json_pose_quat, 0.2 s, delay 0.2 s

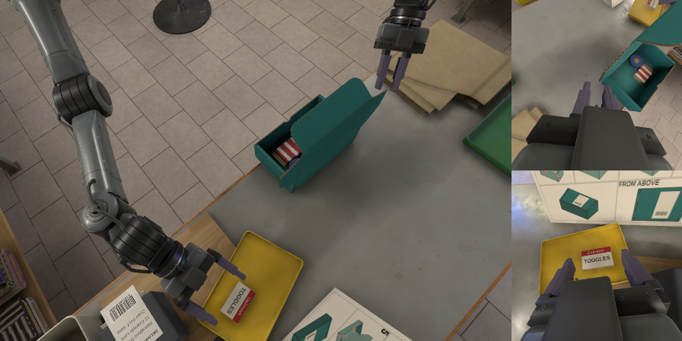R 822 -350 70, 74 21 -63, 28 -96 0, 88. L 726 219 154, 40 -58 -71, -81 -59 3, 24. Base. Camera 901 -282 722, -35 22 -91, 65 76 -6
{"right": {"position": [0.822, -0.350, 0.070], "rotation": [0.061, -0.895, -0.125, -0.423], "gripper": 0.088}, "left": {"position": [0.726, 0.219, 0.154], "rotation": [0.184, 0.828, -0.413, 0.333], "gripper": 0.024}, "base": [0.000, 0.000, 0.000]}

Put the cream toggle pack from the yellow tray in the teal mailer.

{"right": {"position": [0.840, -0.343, 0.037], "rotation": [0.057, -0.901, -0.125, -0.412]}, "left": {"position": [0.726, 0.219, 0.155]}}
